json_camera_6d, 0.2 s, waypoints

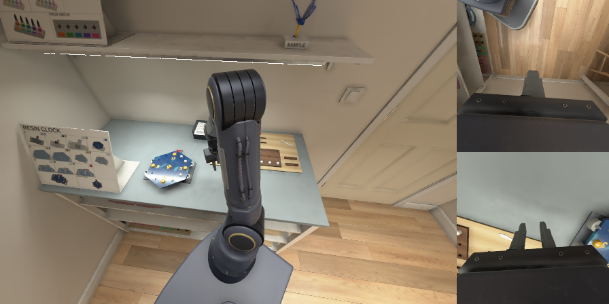R -48 73 742, 2 70 72, -95 23 -20, 26. L -386 487 149, 0 66 75, -13 75 -65, 0. Base. Head -54 49. Camera 686, 0 -66 -75
{"right": {"position": [-0.048, 0.073, 0.742], "rotation": [0.307, 0.677, -0.668, -0.952, 0.231, -0.203], "gripper": 0.026}, "left": {"position": [-0.386, 0.487, 0.149], "rotation": [0.991, 0.103, -0.084, -0.133, 0.747, -0.652], "gripper": 0.000}, "base": [0.000, 0.000, 0.000], "head": [-0.937, 0.847]}

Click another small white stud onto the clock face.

{"right": {"position": [0.007, 0.064, 0.751], "rotation": [0.172, 0.708, -0.685, -0.985, 0.131, -0.112], "gripper": 0.026}, "left": {"position": [-0.386, 0.487, 0.149], "rotation": [0.991, 0.104, -0.083, -0.133, 0.746, -0.653], "gripper": 0.000}, "base": [0.000, 0.000, 0.000], "head": [-0.935, 0.847]}
